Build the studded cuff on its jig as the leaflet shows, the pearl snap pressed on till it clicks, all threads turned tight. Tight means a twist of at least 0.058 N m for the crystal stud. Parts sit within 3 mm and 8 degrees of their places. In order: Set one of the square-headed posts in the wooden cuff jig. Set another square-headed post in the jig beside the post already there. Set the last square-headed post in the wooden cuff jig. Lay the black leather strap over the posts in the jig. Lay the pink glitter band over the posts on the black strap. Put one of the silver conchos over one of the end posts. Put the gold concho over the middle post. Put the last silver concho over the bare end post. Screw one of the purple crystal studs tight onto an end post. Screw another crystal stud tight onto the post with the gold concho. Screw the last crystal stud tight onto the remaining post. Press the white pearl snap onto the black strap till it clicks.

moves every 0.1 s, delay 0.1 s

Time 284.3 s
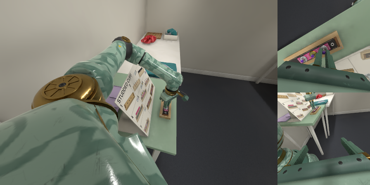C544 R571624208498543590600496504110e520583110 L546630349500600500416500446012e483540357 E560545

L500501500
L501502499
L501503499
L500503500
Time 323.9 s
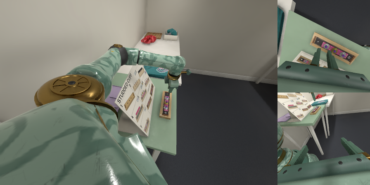C544 R571624208498543590600496504110e521583110 L554612373509598518497519402021e478548357 E560545

L487458551504479493500e489502501
L479456553504477493500e488503500
L470457553503476494500e489502500
L460459552502476494500e487502500
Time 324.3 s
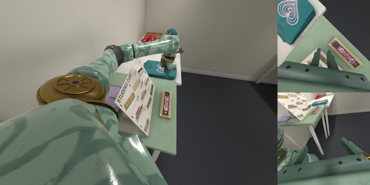C544 R571624208498543590600496504110e520583110 L548594395512596526530522407021e473549358 E560545

L454463547501476494500e486502500
L449466542500476495500e486501499
L446470536499477495500e486500499
L446476529499479496500e486500499
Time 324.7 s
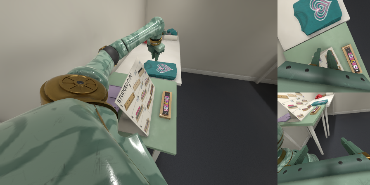C544 R571624208498543590600496504110e521583110 L528579415510595530563517424021e467549358 E560545

L449480524498481496500e488500499
L454484518498484497500e490500499
L459488513498486498500e492500499
L466491509498489498500e493499499
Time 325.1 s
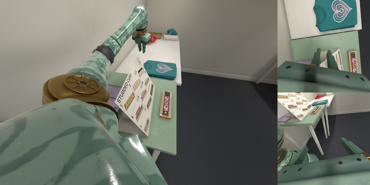C544 R571624208498543590600496504110e520583110 L507570425508595529581510443021e462549357 E560545

L475494506498492498500e494499499
L484497503499495499500e497500500
L493499501
L498499500500499501500
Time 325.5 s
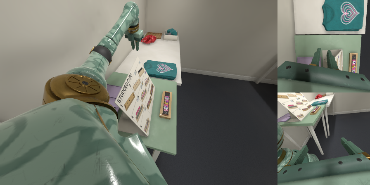C544 R571624208498543590600496504110e521583110 L497568427508596527587507452021e459549357 E560545

hold
hold
hold
L494508499
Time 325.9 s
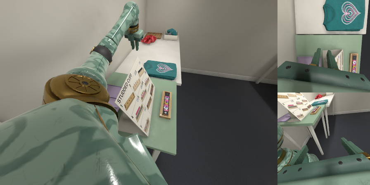C544 R571624208498543590600496504110e521583110 L497568427507596528587507452021e459549357 E560545

L488516498499499500500
L485519499498498500500
L485518499498499500500
L485519498498499500500
